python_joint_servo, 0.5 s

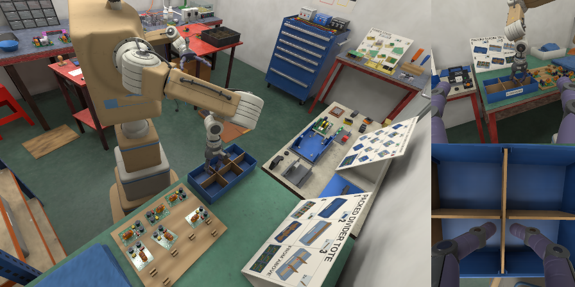R joints 81 39 -125 115 -67 -29 -31, 268 -341 58, 3 -21 -98, -95 -30 4, 16, tips 0 -17 145, 0 16 147. L joints 24 40 -19 103 -65 32 126, 348 107 325, 0 -100 -7, -100 0 -1, 126, tips 0 75 146, 0 -74 147. Torso joints 613. Base. Camera -58 -823 812, 38 59 -71, 89 -43 12
right.servo_j([1.405, 0.679, -2.184, 2.013, -1.164, -0.498, -0.539])
right.gripper.move(0.016)
right.move_thumb(0.000, -0.017, 0.145)
right.move_index(0.000, 0.016, 0.147)
left.servo_j([0.424, 0.696, -0.339, 1.789, -1.132, 0.553, 2.201])
left.gripper.move(0.126)
left.move_thumb(0.000, 0.075, 0.146)
left.move_index(0.000, -0.074, 0.147)
torso.move(0.613)
base.move(0.000, 0.000, 0.000)

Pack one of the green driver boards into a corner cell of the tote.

right.servo_j([1.533, 0.716, -2.144, 2.165, -1.289, -0.415, -0.428])
right.move_index(0.000, 0.016, 0.146)
